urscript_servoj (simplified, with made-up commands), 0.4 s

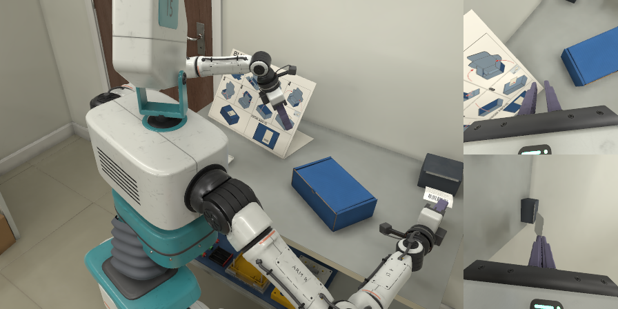R joints 6 61 -12 87 -42 3 11, 639 -479 141, 99 12 -10, 10 3 99, 0. L joints 87 26 -79 83 77 -77 24, 609 69 159, 35 -23 -91, -54 -84 0, 20. Torso joints 313. Base. Camera -357 -677 951, 54 58 -61, 73 -68 1
right: servoj([0.1068, 1.0597, -0.2023, 1.5260, -0.7244, 0.0595, 0.1959])
right: rq_move(255)
left: servoj([1.5250, 0.4593, -1.3845, 1.4417, 1.3416, -1.3353, 0.4131])
left: rq_move(215)
set_torso([0.313])
set_base([0.000, 0.000, 0.0000])

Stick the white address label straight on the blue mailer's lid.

right: servoj([0.3474, 1.0178, -0.4425, 1.4628, -0.7385, 0.0674, 0.2042])
left: servoj([1.5241, 0.4603, -1.3837, 1.4422, 1.3421, -1.3342, 0.4121])
set_base([0.000, 0.000, -0.0751])
